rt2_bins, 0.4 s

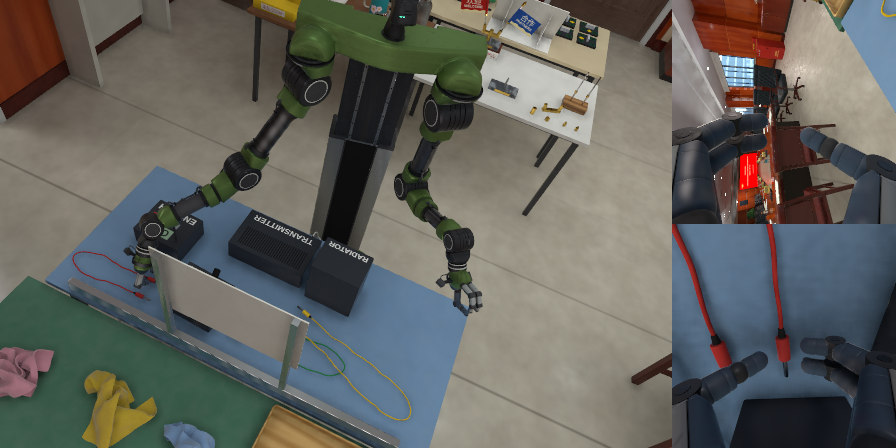R 491 -628 17, -1 6 -100, -97 24 2, 31, tips 0 -25 129, 12 24 131, -12 24 131. L 530 431 288, 88 41 -26, -24 -11 -97, 32, tips 0 25 130, 12 -24 131, -12 -24 130. Base. Camera 1356 -100 1631, -62 4 -78, -14 98 16

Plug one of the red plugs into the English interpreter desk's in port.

0 128 128 116 129 129 128 192 128 128 128 128 128 128 128 128 128 128 128 128 128 128 128 191 128 128 128 128 128 128 128 128 128 128 128 128
